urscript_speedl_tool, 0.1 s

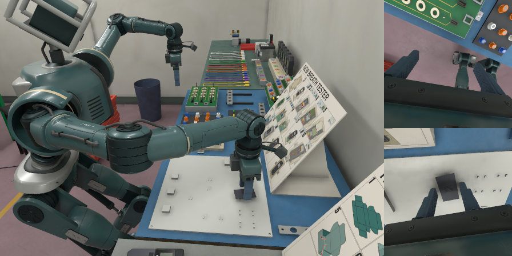R 126 541 605, 0 100 0, 5 0 -100, 45. L -86 421 1221, 0 100 0, 6 0 -100, 110. Base. Camera 567, -2 49 87, 100 5 0

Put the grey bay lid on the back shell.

speedl(in_tool([0.001, 0.001, 0.013, 0.02, 0.03, -0.01]), a=5) # right
rq_move(151) # right
speedl(in_tool([0.000, 0.000, 0.000, 0.00, 0.00, 0.00]), a=5) # left
rq_move(0) # left
set_base([0.000, 0.000, 0.00])
